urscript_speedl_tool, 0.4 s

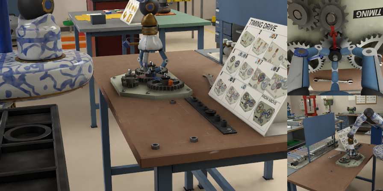R 17 401 1681, 0 100 0, 38 0 93, 30, tips 0 -23 132, 21 11 132, -19 11 132. Base. Camera 452, -1 28 96, 100 3 0

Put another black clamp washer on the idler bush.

speedl(in_tool([-0.001, -0.002, -0.045, 0.00, 0.00, 0.00]), a=5)
rq_move(198)
set_thumb([0.000, -0.004, -0.001])
set_index([0.004, 0.002, -0.001])
set_middle([-0.004, 0.002, -0.001])
set_base([0.000, 0.000, 0.000])
